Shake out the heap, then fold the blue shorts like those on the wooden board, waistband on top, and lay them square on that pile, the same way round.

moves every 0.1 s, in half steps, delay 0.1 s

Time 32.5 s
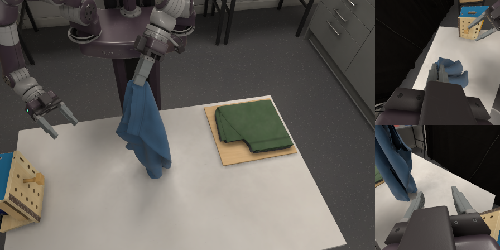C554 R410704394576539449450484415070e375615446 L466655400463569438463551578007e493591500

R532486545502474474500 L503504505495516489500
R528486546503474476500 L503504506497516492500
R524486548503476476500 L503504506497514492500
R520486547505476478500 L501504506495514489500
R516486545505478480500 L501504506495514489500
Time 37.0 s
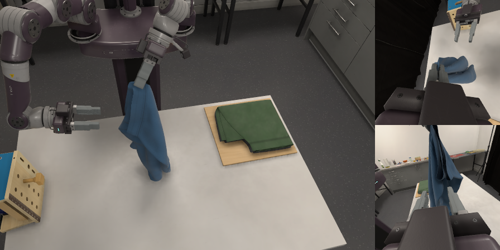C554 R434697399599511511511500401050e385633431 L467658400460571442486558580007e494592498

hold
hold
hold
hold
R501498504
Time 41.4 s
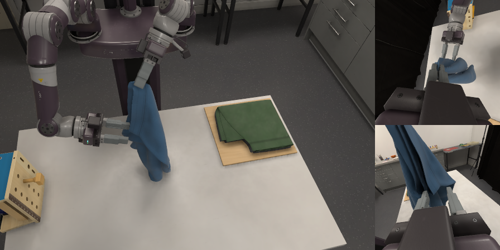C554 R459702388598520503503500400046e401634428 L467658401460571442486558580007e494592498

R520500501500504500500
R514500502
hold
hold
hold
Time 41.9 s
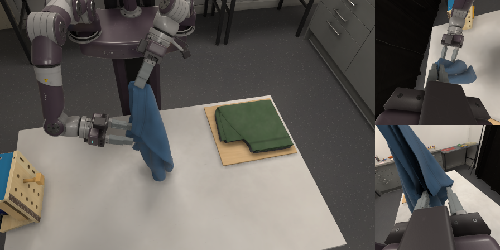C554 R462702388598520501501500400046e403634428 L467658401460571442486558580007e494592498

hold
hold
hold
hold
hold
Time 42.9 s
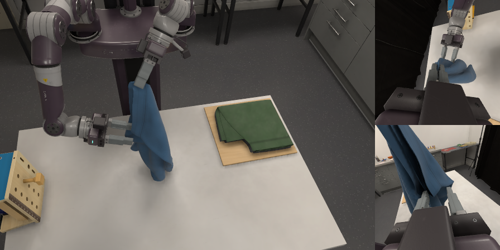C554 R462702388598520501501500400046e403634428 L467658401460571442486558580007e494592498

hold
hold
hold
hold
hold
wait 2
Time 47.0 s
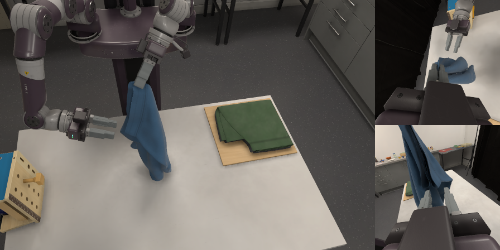C554 R448699389598520497497500400034e394630431 L467658400460571442486558580007e494592498

hold
hold
hold
hold
hold
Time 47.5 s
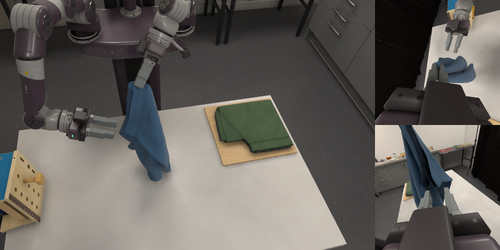C554 R447699389598520497497500400034e394630431 L467658401460571442486558580007e494592498

hold
hold
hold
hold
hold
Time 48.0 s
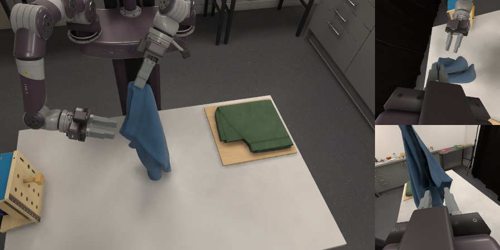C554 R447699389598520497497500400034e394630431 L467658401460571442486558580007e494592498

hold
hold
hold
hold
hold
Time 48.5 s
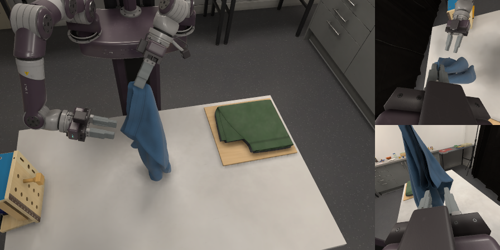C554 R447699389598520497497500400034e394630431 L467658401460571442486558580007e494592498

hold
hold
hold
hold
hold
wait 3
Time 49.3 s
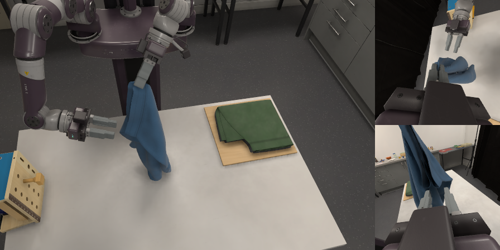C554 R447699389598520497497500400034e394630431 L467658401460571442486558580007e494592498

hold
hold
hold
hold
hold
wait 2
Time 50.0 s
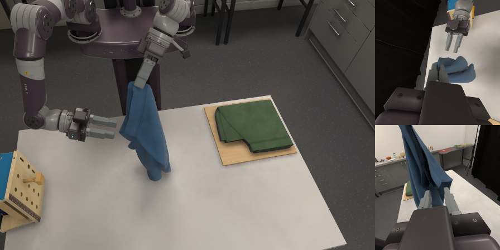C554 R447699389598520497497500400034e394630431 L467658401460571442486558580007e494592498

hold
hold
hold
hold
hold
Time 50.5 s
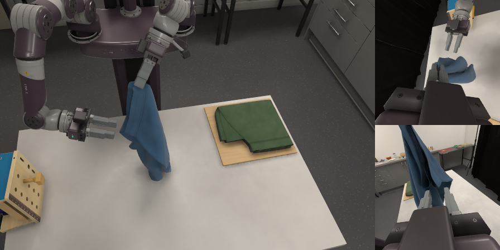C554 R447699389598520497497500400034e394630431 L467658401460571442486558580007e494592498

hold
hold
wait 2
R506502501500504502504
R510506497500508502500
R513506496500510500500
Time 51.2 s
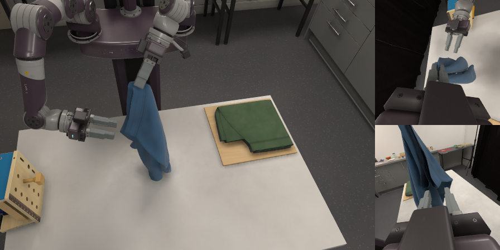C554 R448699389598521495495500400038e395630431 L467658401460571442486558580007e494592498

R513506496500508500500
R513504496500508500500
R514504498500506500500
R516502498500504500500
R518502499500506500500
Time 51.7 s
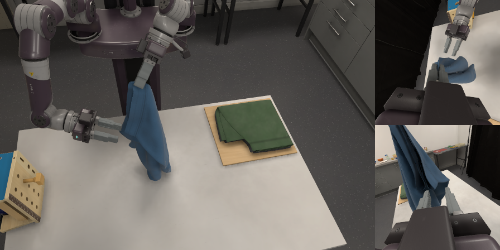C554 R452701387597521489488500401038e397630430 L467658401460571442486558580007e494592498

R518502499500506500500
R518502501500504500500
R520502501500504500500
R520500501500504500500
R512498502
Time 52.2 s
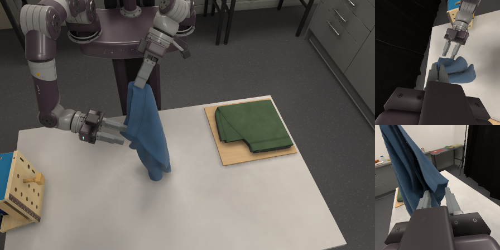C554 R457702386597521484484500401038e401630430 L467658401460571442486558580007e494592498

hold
hold
hold
hold
hold
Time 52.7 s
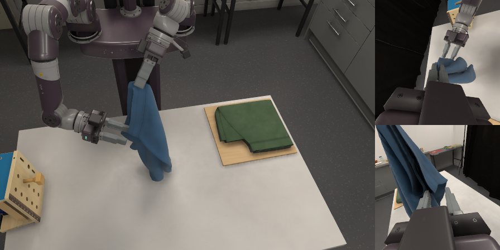C554 R458702386597521484484500401038e401630431 L467658401460571442486558580007e494592498

hold
hold
hold
hold
hold
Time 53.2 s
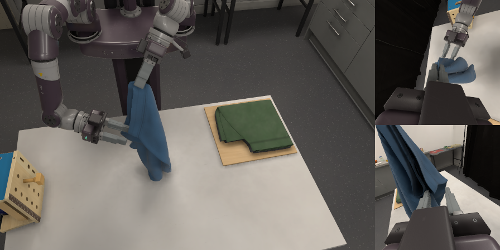C554 R458702386597521484484500401038e401630431 L467658401460571442486558580007e494592498

hold
R500504502
R500508502
R500512502
R500512502
R499512504
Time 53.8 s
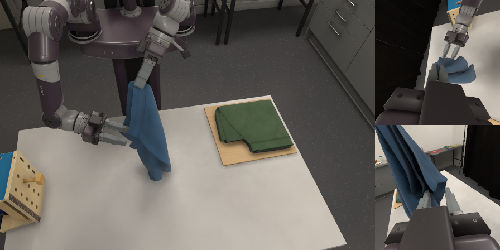C554 R458705386597521484484500401038e401632430 L467658401460571442486558580007e494592498

R499510504
hold
R500500502
hold
hold
R497504504
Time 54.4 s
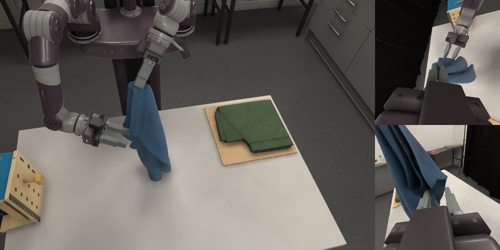C554 R457707386597521484484500401038e401633429 L467658401460571442486558580007e494592498

R495508503
R497508506
R497506506500502500518
R499502508
R501498508
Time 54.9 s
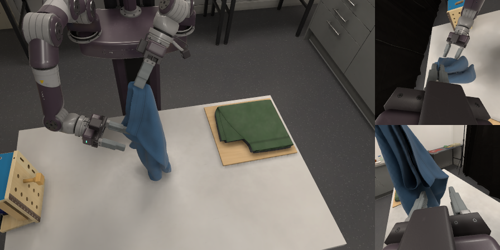C554 R457709387596521483483500401056e400635429 L467658401460571442486558580007e494592498

R503498510
R503498510
hold
hold
hold
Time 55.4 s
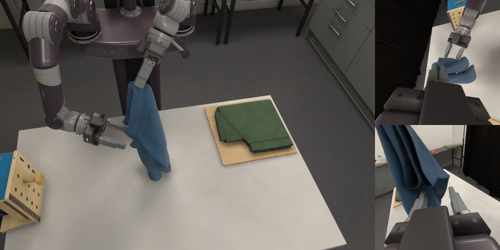C554 R457709388596521483483500401056e400634429 L467658401460571442486558580007e494592498

hold
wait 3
R506494501
R512488498
R514486498
R512486500
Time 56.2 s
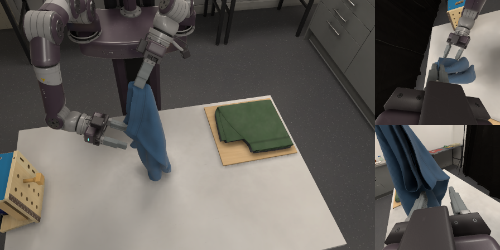C554 R459707388596521483483500401056e402633429 L467658401460571442486558580007e494592498

R508486499
R506486499
R506488501
R506488501
R504486501
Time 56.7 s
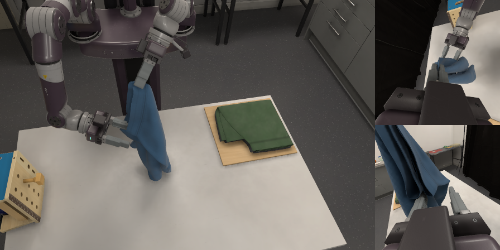C554 R461704387596521483483500401056e403631430 L467658401460571442486558580007e494592498

R504488503
R501492504
hold
hold
hold
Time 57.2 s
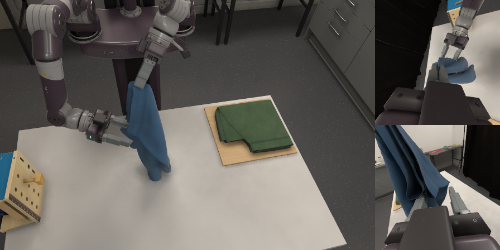C554 R461703387596521483483500401056e403630431 L467658401460571442486558580007e494592498

hold
hold
hold
R502498502500500500484
R503496506
R503496508498500500478
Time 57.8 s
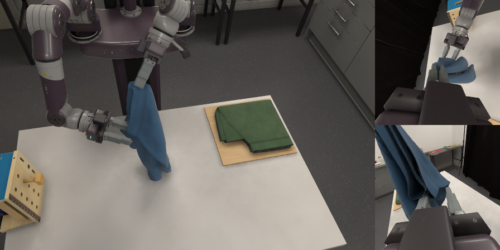C554 R461703387596521483483501401040e403630431 L467658401460571442486558580007e494592498

R505496511
R505498511
R503498508
hold
hold
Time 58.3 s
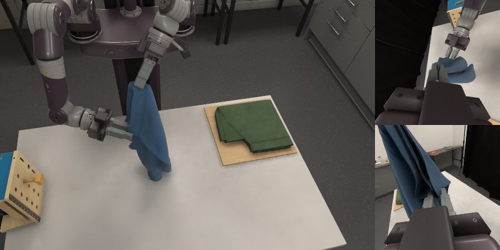C554 R462702389596520483483500401019e404629431 L467658401460571442486558580007e494592498

R500498502500500500490
R499498504500500500490
R501496504500500500495
R501496504500500500495
hold
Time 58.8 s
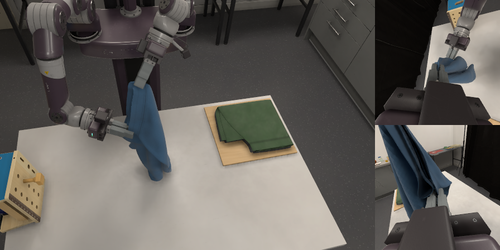C554 R462702389596520483483500401008e404629431 L467658401460571442486558580007e494592498

hold
hold
hold
hold
hold
hold
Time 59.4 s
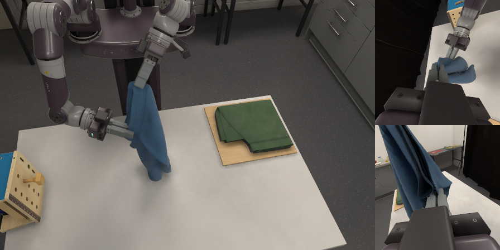C554 R462702389596520483483500401008e404629431 L467658401460571442486558580007e494592498

hold
hold
R486494500492504511500
R472492498483508520500
R466490499479510523500
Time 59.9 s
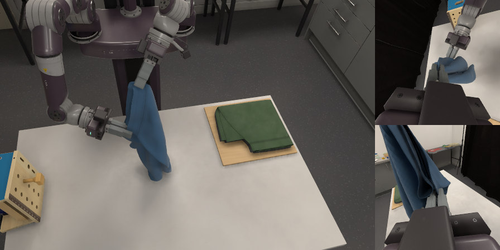C554 R458701388593528477479490403008e403625434 L467658401460571442486558580007e494592498

R466488499479512523500
R464486499479512523500
R462484497478512525500
R462482497480512526500
R462478499481512524500
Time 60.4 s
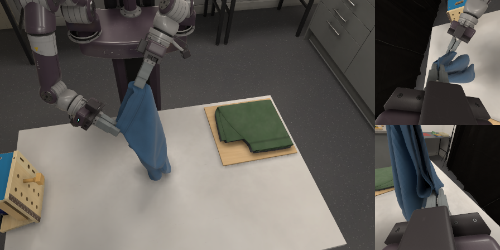C554 R449698387583540462474468409008e400613442 L467658401460571442486558580007e494592498

R462476501481510524500
R462472501479510523500
R464470501479512523500
R464468501479512523500
R464468501481512524500
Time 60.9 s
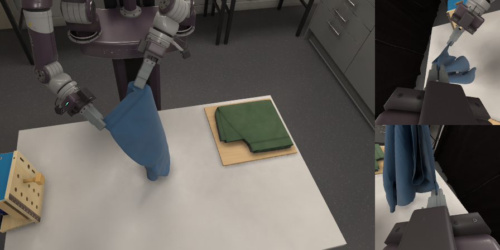C554 R437690387568547444474443422003e399603454 L467658401459571442486558580007e494592498

R465466501481512524500
R467464502479512523500
R467462503479512523500
R469462504479512523500
R471460504478512525500e508476546
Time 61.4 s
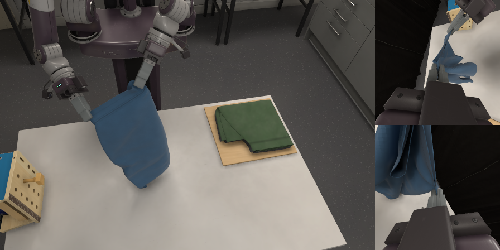C554 R429681387552548429480426436003e400595467 L466658401459571442486558580007e494592498

R475460505478514525500e510478544
R479460505479514523500e510482544
R481462505479512523500e510486542
R483462506479512523500e509488540
R485462508479512523500
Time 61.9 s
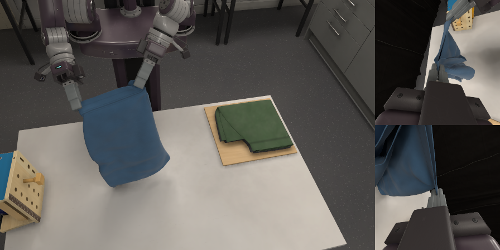C554 R423670388532540414493411455003e403591478 L466658401459571442486558580007e494592498

R487464508479512523500
R489466507479514523500
R491466505481512522500
R495478505488508514500
hold
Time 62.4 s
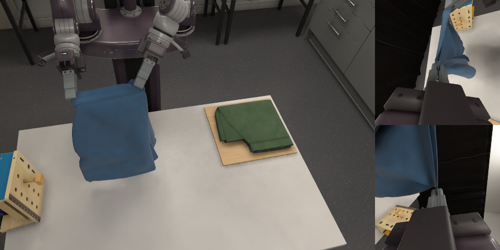C554 R422663389518531407506405469003e404589485 L466658401459570442486558580006e494592498

R498498502
hold
hold
hold
hold
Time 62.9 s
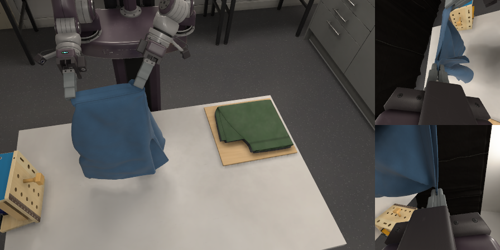C554 R421663389517531407506405469003e405589485 L466658400459570442486558580006e494592498

hold
hold
hold
hold
hold
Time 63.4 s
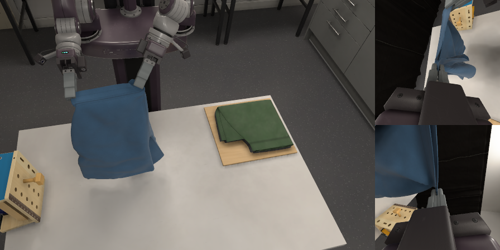C554 R421663389517531407506405469003e405589485 L466658401459570442486558580006e494592498

hold
hold
hold
hold
hold
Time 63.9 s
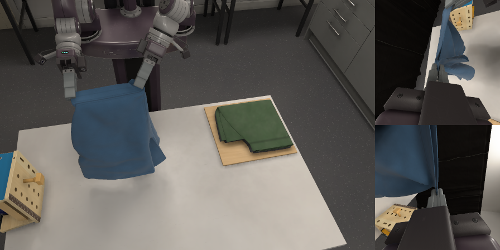C554 R421663389517531407506405469003e405589485 L466658401459570442486558580006e494592498

hold
hold
hold
hold
hold
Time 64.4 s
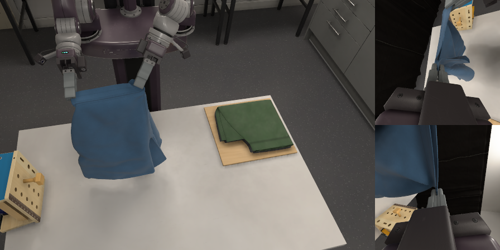C554 R421663389517531407506405469003e405589485 L466658401459570442486558580006e494592498

hold
hold
hold
hold
hold
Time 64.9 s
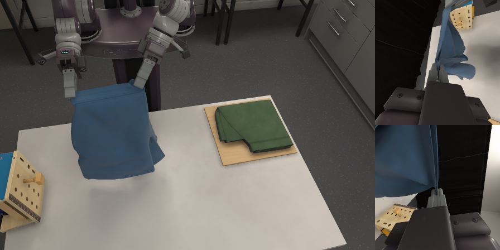C554 R421663389517531407506405469003e405589485 L466658401459570442486558580006e494592498

hold
hold
hold
hold
hold
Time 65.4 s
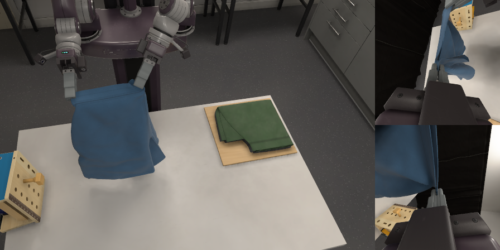C554 R421663389517531407506405469003e405589485 L466658401459570442486558580006e494592498

hold
hold
hold
hold
hold
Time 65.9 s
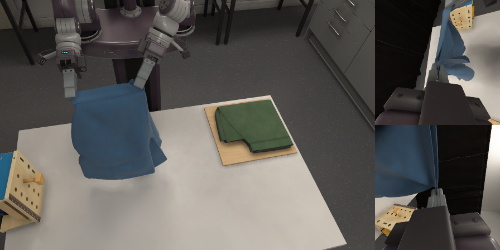C554 R421663389517531407506405469003e405589485 L466658401459570442486558580006e494592498

hold
hold
hold
hold
hold
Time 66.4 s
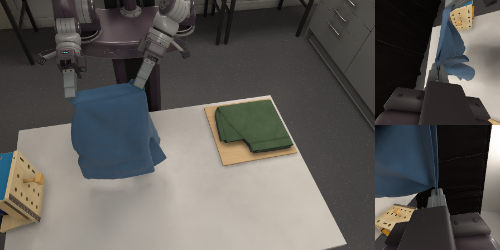C554 R421663389517531407506405469003e405589485 L466658401459570442486558580006e494592498

hold
hold
hold
hold
hold
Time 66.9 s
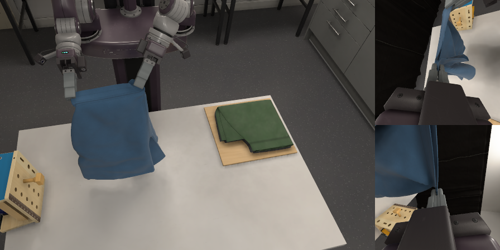C554 R421663389517531407506405469003e405589485 L466658401459570442486558580006e494592498

hold
hold
hold
hold
hold
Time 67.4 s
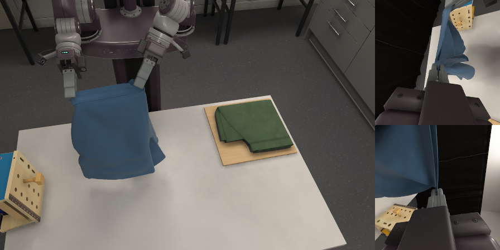C554 R421663389517531407506405469003e405589485 L466658401459570442486558580006e494592498

hold
hold
hold
hold
hold
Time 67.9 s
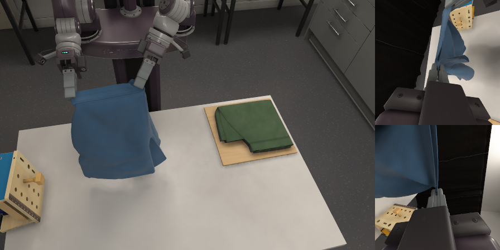C554 R421663389517531407506405469003e405589485 L466658401459570442486558580006e494592498

hold
hold
hold
hold
hold
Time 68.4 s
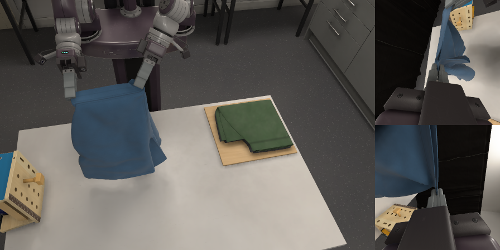C554 R421663389517531407506405469003e405589485 L466658401459570442486558580006e494592498

hold
hold
hold
hold
hold
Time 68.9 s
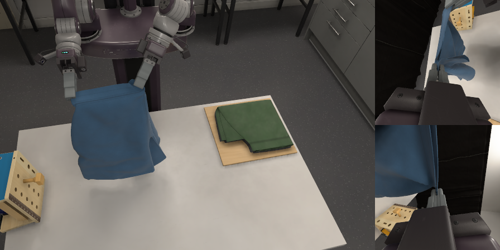C554 R421663389517531407506405469003e405589485 L466658401459570442486558580006e494592498

hold
hold
hold
hold
hold
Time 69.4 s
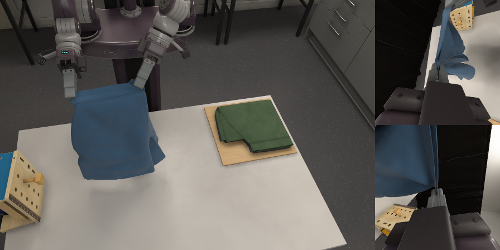C554 R421663389517531407506405469003e405589485 L466658401459570442486558580006e494592498

hold
hold
hold
hold
hold
hold
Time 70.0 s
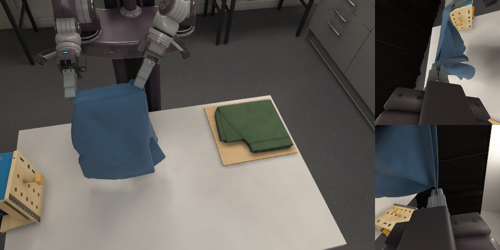C554 R421663389517531407506405469003e405589485 L466658401459570442486558580006e494592498

hold
hold
hold
hold
hold
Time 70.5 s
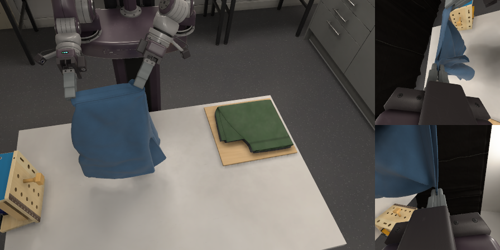C554 R421663389517531407506405469003e405589485 L466658401459570442486558580006e494592498

hold
hold
hold
hold
hold
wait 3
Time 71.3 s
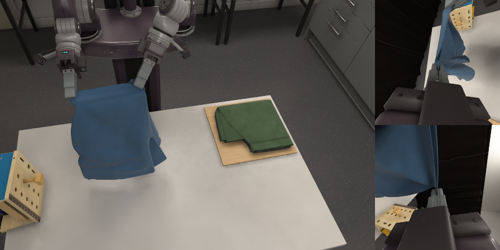C554 R421663389517531407506405469003e405589485 L466658401459570442486558580006e494592498

hold
hold
R500494502
R506474503502500500500 L501500504
R513452506504498501500 L501504504
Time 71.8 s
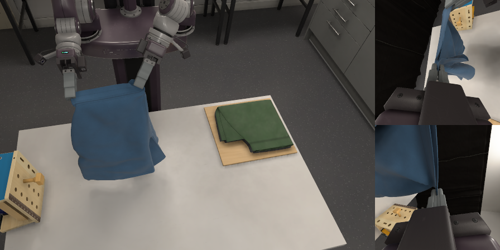C554 R422662389517532407506405469003e404589487 L466658400459570442486558580006e494592498

R517440506506496501500e493480550 L501504506
R517442508506496501500e494480542 L501504506e500498500
R517448508506496501500 L499504504e498504500
R517452506506496501500 L500504502
R518452504506496503500 L500502502
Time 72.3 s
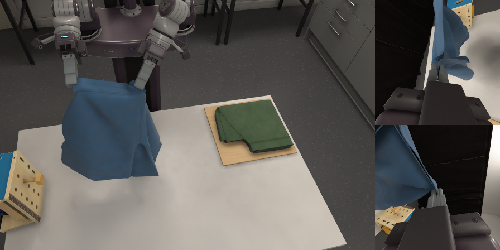C554 R426648390520537409508407464003e403585499 L466660401460570442486558580006e494592498

R517454506506496503500 L499502504
R515460506506496501500 L499502504
R515462508506496501500 L499502504
R515466506506496501500 L499502504
R515470506506496501500 L499502504
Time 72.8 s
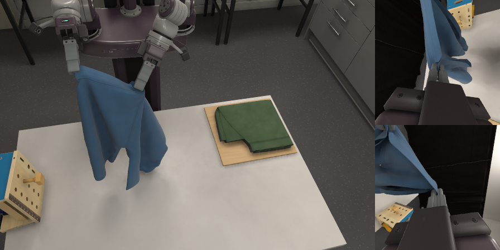C554 R430638391522543413511410458003e401584504 L466661401459570442486558580007e494593498

R517474506506496501500 L502504502
R515476506504496501500 L502504502500500498540
R513480506504498501500 L502504502500500498540
R513480506504498501500 L502502502500498500540
R513482506502498500500 L505498507500498500540
